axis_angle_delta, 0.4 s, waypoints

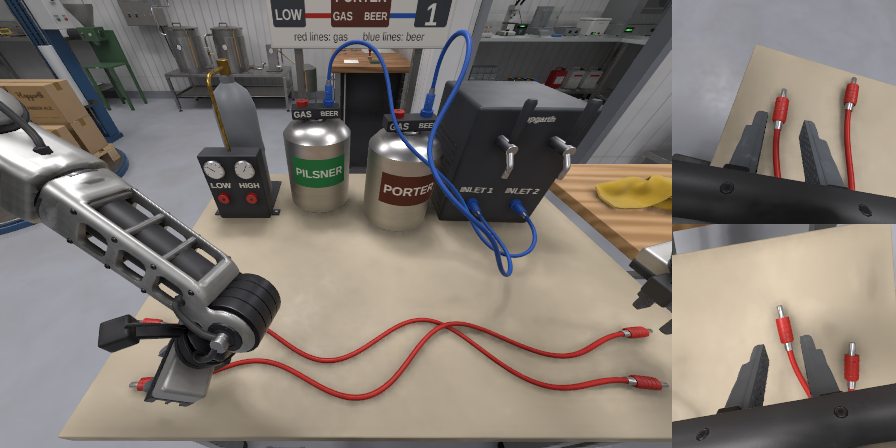R 326 -517 76, 3 -34 -94, -100 -10 0, 32. L 243 248 66, -4 72 -70, 100 6 1, 33. Base. Head 1 42. Camera 124 1 448, 75 1 -67, 1 -100 0

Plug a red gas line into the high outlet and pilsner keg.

right position: 0.0 -0.3 -1.1; rotation: 0.71 -0.05 0.70 0.1
left position: -0.1 0.5 -0.9; rotation: -0.53 0.73 0.44 0.3
head: -0.1 -0.1
